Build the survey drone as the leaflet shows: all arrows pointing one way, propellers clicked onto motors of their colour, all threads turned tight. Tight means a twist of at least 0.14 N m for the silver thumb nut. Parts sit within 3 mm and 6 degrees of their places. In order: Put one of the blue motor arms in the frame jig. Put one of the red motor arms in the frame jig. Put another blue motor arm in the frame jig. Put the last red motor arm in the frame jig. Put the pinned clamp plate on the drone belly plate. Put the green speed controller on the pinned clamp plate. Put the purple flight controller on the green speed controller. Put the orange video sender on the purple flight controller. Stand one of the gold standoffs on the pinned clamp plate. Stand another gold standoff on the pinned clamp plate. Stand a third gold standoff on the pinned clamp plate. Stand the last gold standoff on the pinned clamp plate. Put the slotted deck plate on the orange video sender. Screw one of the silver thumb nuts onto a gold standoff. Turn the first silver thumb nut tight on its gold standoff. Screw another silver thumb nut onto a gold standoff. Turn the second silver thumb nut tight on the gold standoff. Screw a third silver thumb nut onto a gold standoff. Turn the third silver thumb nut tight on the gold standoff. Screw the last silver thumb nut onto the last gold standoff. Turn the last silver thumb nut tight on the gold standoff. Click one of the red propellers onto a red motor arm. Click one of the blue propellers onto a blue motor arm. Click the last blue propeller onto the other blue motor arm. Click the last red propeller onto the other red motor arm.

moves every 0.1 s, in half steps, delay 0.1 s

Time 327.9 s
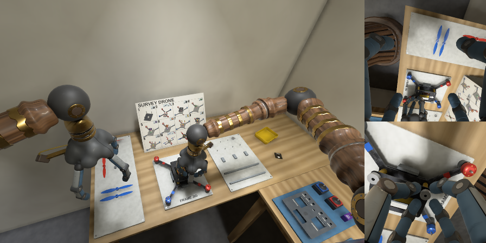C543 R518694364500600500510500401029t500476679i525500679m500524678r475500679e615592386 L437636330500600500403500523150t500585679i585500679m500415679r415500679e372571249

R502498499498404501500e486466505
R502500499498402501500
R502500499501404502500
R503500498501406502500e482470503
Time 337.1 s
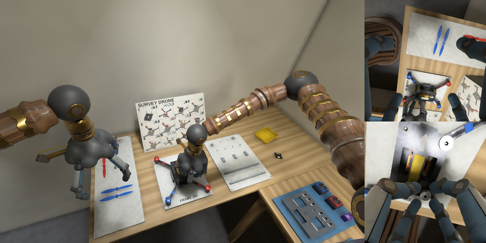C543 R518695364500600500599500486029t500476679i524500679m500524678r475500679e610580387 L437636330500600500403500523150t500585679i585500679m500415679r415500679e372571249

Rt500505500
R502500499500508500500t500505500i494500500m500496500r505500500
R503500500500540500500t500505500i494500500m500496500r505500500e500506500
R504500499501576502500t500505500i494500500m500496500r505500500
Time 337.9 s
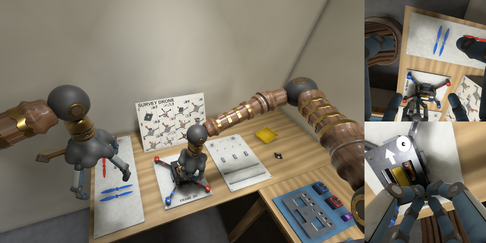C543 R518695364500600500555500416015t500484679i517499679m501519679r483501679e613588387 L437636330500600500403500523150t500585679i585500679m500415679r415500679e372571249

R503500498500596500500r520499488
R502500499502594499500m499480489r519499489e506536495
R502500499500594500500m499481489
R500500497500596500500e508534494
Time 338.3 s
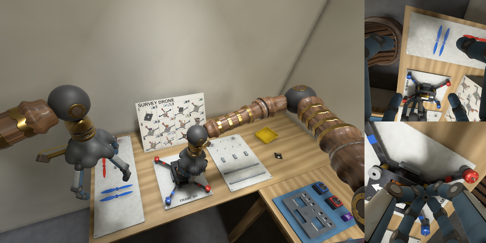C543 R518695364500600500485500401014t500485678i517499679m501518678r484501678e616596385 L437636330500600500403500523150t500585679i585500679m500415679r415500679e372571249

R500500497500596500500
R500500497500594500500
R500500497500594500500i479507488m498481489r519498489e507542490
R500500497500598500500
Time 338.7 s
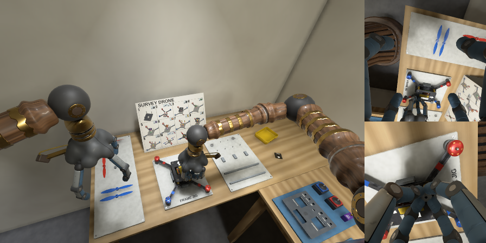C543 R518695364501600500423501436014t500485678i516491678m501518678r484501678e618604383 L437636330500600500403500523150t500585679i585500679m500415679r415500679e372571249

R500500497501600502500i480514488m497481489r518497489e508544487
R499500498501600502500i482514489
R499500498500598500500
R499500498500600500500i481515489m499481489r518498489e504550482
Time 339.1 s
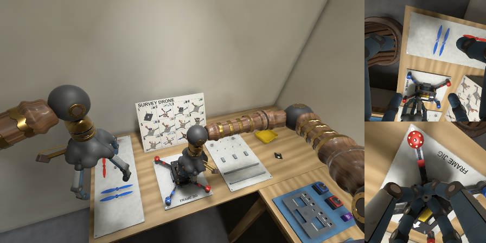C543 R519695364501600500400501507014t500485678i515493678m499518678r484500678e621614380 L437636330500600500403500523150t500585679i585500679m500415679r415500679e372571249

R498500501501600502500
R498500501501600502500e504550479
R498500501500600500500i481516488
R498500501500600500500e498550477
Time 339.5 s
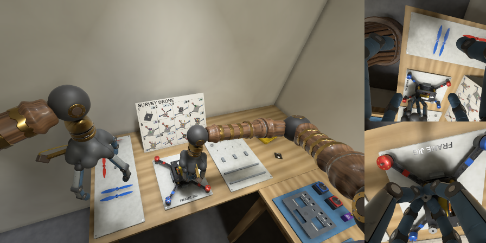C543 R518695363500600499433501574014t500485678i515494678m498518678r483499678e622626375 L437636330500600500403500523150t500585679i585500679m500415679r415500679e372571249

R500500503503600500500
R500500503503600500500i482516488m502480488r520498488
R501500504500604500500e495558466
R502500503500606500500
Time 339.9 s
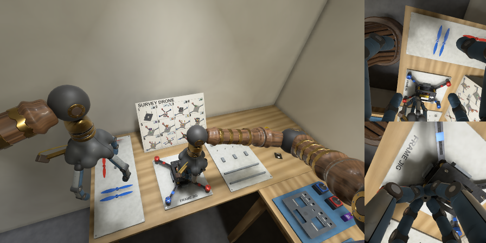C543 R518695363500600499504501600014t500485678i515495678m499519678r483499678e621638368 L437636330500600500403500523150t500585679i585500679m500415679r415500679e372571249

R502500503502604499500e490560463
R501500502502588499500
R503500500502548499500
R503502500501514502500
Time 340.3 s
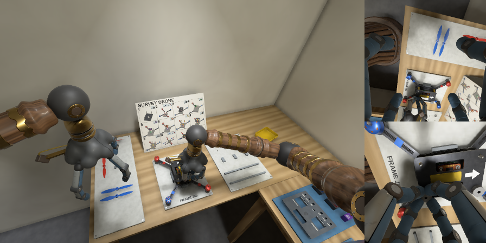C543 R518695364501600500560500580014t500486678i515496678m499519678r483499678e619648361 L437636330500600500403500523150t500585679i585500679m500415679r415500679e372571249

Rt500510494m502479488r520498488
hold
R504500502t500508496i484509491m502483491r516498491e499492506
R504498502t500503498i494504497m501493497r506499497e501484512
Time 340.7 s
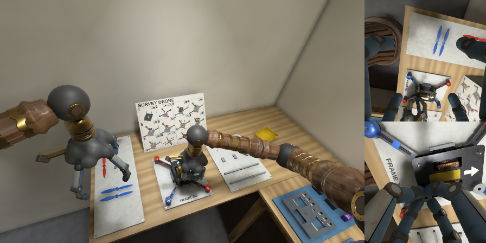C543 R518695364500600500561500579014t500486678i515495678m499519678r483500678e620648362 L437636330500600500403500523150t500585679i585500679m500415679r415500679e372571249

R504494502t500499500i501500500m500501500r499500500e502478516
Rr499500500e501484512
R503496500t500499500i502501500m500502500r499500500
Rt500499499i502501499m500502499r499500499
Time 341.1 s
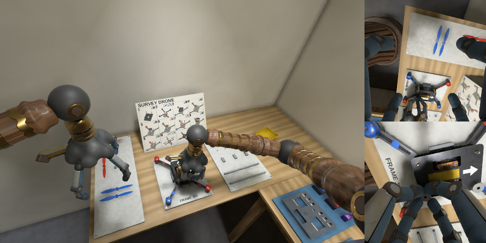C543 R518695364500600500561500579018t500483678i517494678m499521679r480500679e620645363 L437636330500600500403500523150t500585679i585500679m500415679r415500679e372571249

Rt500495499i506502500m500505500r496500499
Rt500491499i508503500m501506500r493500499
Rt500493501i507504501m501504501r494500500
R502498499500496500500m501501501r497500501
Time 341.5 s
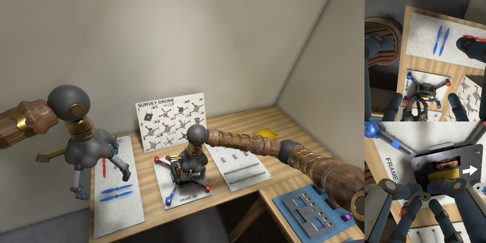C543 R518695364500600500561500579031t500476678i524498678m499526678r475500678e620645363 L437636330500600500403500523150t500585679i585500679m500415679r415500679e372571249

R502500499500460500500t500496501i504502501m501502500r497500501
R503500498500420500500e506452531
R504498499500402500500m500502500
R502498499500398500500i502500500e503440538
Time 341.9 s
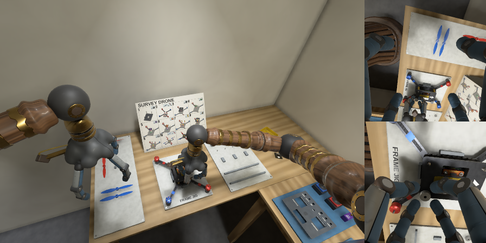C543 R518695364500600500515500599036t500472679i527500679m500527678r473500679e621637369 L437636330500600500403500523150t500585679i585500679m500415679r415500679e372571249

R502500499500398500500
R503498498500398500500e500442530
R503498498498400501500
R503498498498400501500e498446524
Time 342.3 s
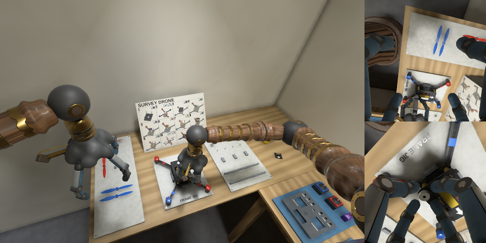C543 R518695364500600500441500581037t500472679i528500679m500528679r472500679e622624376 L437636330500600500403500523150t500585679i585500679m500415679r415500679e372571249

R503498500500400500500
R503498500500402500500
R502498499499404498500e492454519
R502498499500404500500
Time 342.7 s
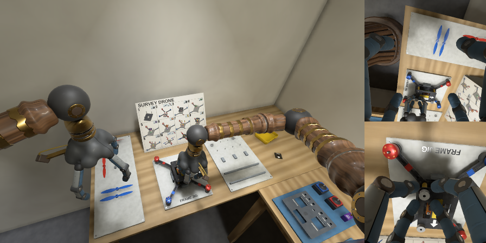C543 R518695364500600500402500518037t500472679i528500679m500528679r472500679e620613380 L437636330500600500403500523150t500585679i585500679m500415679r415500679e372571249

R502500499500404500500e489456516
R503500498500404500500
R504500499500402500500e490456513
R503500498498402501500
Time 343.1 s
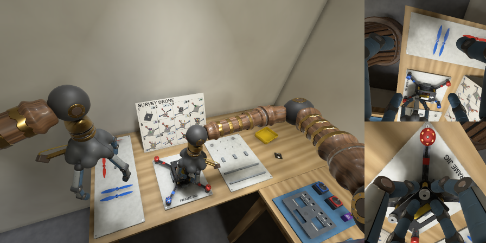C543 R518695364500600501416500446037t500472679i528500679m500528679r472500679e618603383 L437636330500600500403500523150t500585679i585500679m500415679r415500679e372571249

R502498499498426501500
R503498500500466500500
hold
hold
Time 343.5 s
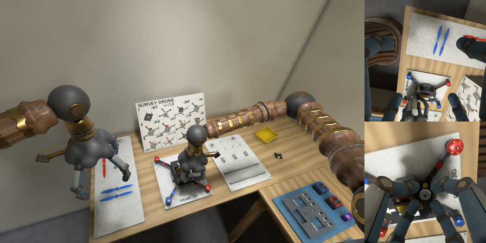C543 R518695364500600500439500421037t500472679i528500679m500528679r472500679e617600384 L437636330500600500403500523150t500585679i585500679m500415679r415500679e372571249

R503500498t500502500i498500500m500497500r503500500
R504500499t500505500i495500500m500495500r505500500
R504500499
R504500499500506500500t500505500i495500500m500495500r505500500
R503502498500532500500t500504500i495500500m500499500r505500500e499510498
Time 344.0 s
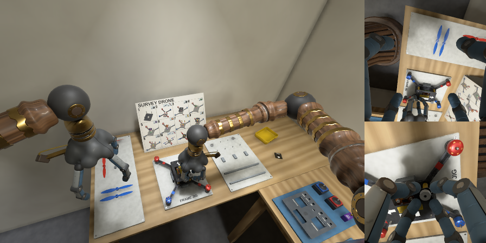C543 R518695364500600500438500422028t500476679i524500679m500524679r477500679e618600384 L437636330500600500403500523150t500585679i585500679m500415679r415500679e372571249

R502504499500560500500t500504500i495500500m500501500r505500500
R503504500500574500500t500505500i495500500r505500500
R504504499500576500500t500502500i495500500r504500500
R504506499500576500500t500502499i496501498m500496499r502499499e504536489
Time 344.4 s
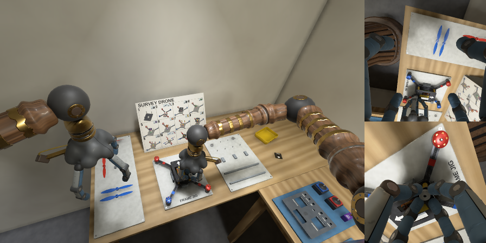C543 R518695364500600500410500456023t500480679i520499679m500523678r483502678e620606382 L437636330500600500403500523150t500585679i585500679m500415679r415500679e372571249

R503506498500572500500t500508495i486501492m500487494r511496494
R505504496499546498500t500515491i478501486m500479489r519495488
Rt500516490i476502484m500479487r521492486
R503502498t500515491m500483489r520491487
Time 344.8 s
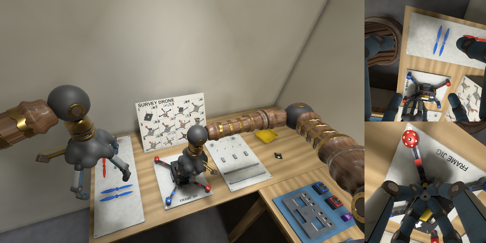C543 R518696364500600500400500496014t500482678i518499678m500516676r485505677e620611381 L437636330500600500403500523150t500585679i585500679m500415679r415500679e372571249

Rm499484490r520491488
R503500498500508500500
R503500498500542500500i477503486r519490489
R503500498500580500500e505538486
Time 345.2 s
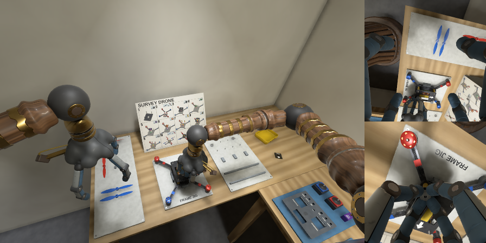C543 R518696364500600500400500503014t500483677i518498678m501516675r485505676e621613380 L437636330500600500403500523150t500585679i585500679m500415679r415500679e372571249

R503502498500598500500i477506486r519489489
R503502498500594500500t500514492i477509485m495483490r518488488
R502502499500560500500i476513485m493483490r518486489e502528489
Ri477517486m491483490r518482489
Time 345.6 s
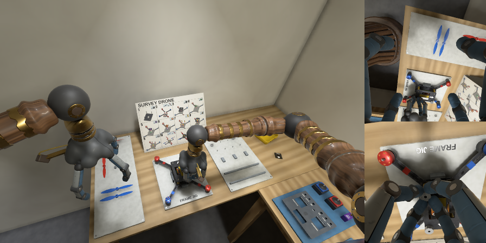C543 R518696364500600499423501564014t500483677i516491677m505516675r486508676e622622377 L437636330500600500403500523150t500585679i585500679m500415679r415500679e372571249

R503500500503504500500i478520486r517480489
Ri478522486m490483490
hold
Rt500510494i482514488m493487492r515488491
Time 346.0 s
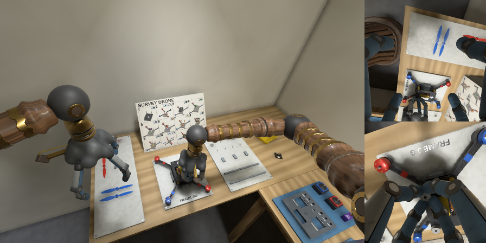C543 R518696364501600499425501566014t500483677i516490677m504516675r486508676e621621377 L437636330500600500403500523150t500585679i585500679m500415679r415500679e372571249

Rt500504498i494504497m500495498r505496498
Rt500499500i501500500m503500500r499500500
Rt500499500i501500500m503501500
Rt500498500i502500500m501502500r497499500
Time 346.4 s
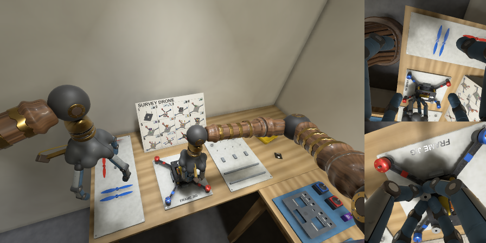C543 R518696364500600500425501567016t500481678i517489678m504517676r486509676e622621377 L437636330500600500403500523150t500585679i585500679m500415679r415500679e372571249

Rt500498500i502501500m501503500r497499501
Rt500495500i506502500m500506501r492497501
Rt500495500i507507501m497509502r489495502
Rt500496501i506508501m496511503r487494503
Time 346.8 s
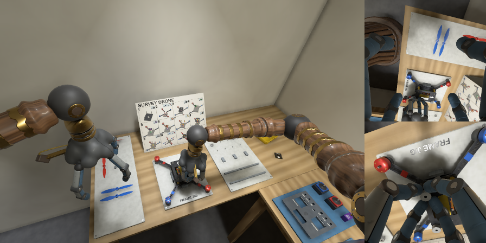C543 R518696364500600500426500567023t500478678i521491677m505520676r482508676e622621377 L437636330500600500403500523150t500585679i585500679m500415679r415500679e372571249

Rt500498501i504504501m495512504r491494503
R503498500t500499501i502505501m495511504r497495502
R505486504500498500500t500499500i501506500m496510504r501497500
R510472510500494500500i500507500m497509503r502499500
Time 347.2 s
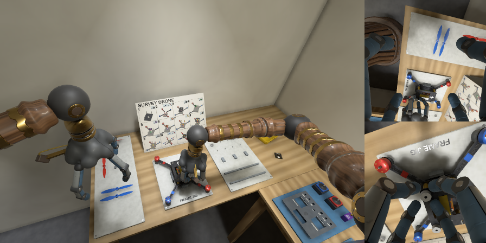C543 R519695364500600500425500567035t500475679i527496679m499529678r472500679e622621377 L437636330500600500403500523150t500585679i585500679m500415679r415500679e372571249

R528462527500484500500m500500501
R548460544500474500500i499500500m502494499
R568472564500464500500m502492499
R579486579500454500500e574452489
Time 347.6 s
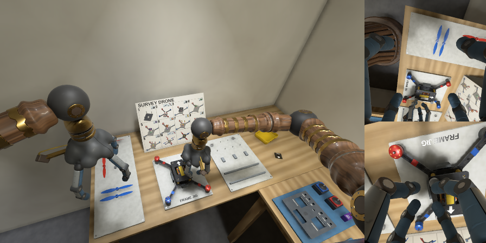C543 R526688372500600500416500554037t500474678i526501679m499531680r474500679e632613377 L437636330500600500403500523150t500585679i585500679m500415679r415500679e372571249

R583498585500450500500i500499500e572454486
R583504585500452500500e564462482
R582510583500452500500e556470481
R582512583500450500500e548474481
